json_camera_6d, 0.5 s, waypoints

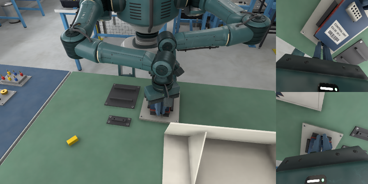R 83 71 664, 3 73 68, -95 24 -21, 8. L 104 -22 761, 3 73 69, -95 24 -21, 8. Base. Camera 1400, -3 -73 -68
{"right": {"position": [0.083, 0.071, 0.664], "rotation": [0.316, 0.636, -0.704, -0.948, 0.238, -0.211], "gripper": 0.008}, "left": {"position": [0.104, -0.022, 0.761], "rotation": [0.311, 0.646, -0.697, -0.950, 0.236, -0.206], "gripper": 0.008}, "base": [0.000, 0.000, 0.000]}

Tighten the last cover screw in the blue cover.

{"right": {"position": [0.077, 0.072, 0.666], "rotation": [-0.576, 0.568, -0.588, -0.817, -0.371, 0.442], "gripper": 0.000}, "left": {"position": [0.109, -0.020, 0.762], "rotation": [-0.581, 0.575, -0.576, -0.813, -0.379, 0.442], "gripper": 0.000}, "base": [0.000, 0.000, 0.000]}
